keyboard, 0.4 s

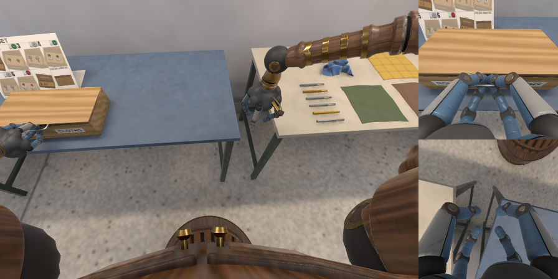R 218 646 515, 0 100 0, -89 0 45, 55, tips 0 -37 179, 37 0 179, 0 37 179, -37 0 179. L -788 681 464, -7 51 86, 67 -61 42, 2, tips 0 10 177, 10 -1 177, 1 -11 177, -11 0 177. Base. Camera 795, 0 86 52, 100 0 0

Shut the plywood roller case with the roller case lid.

R> x1 L> f7 x1 ring 1 -1 -1
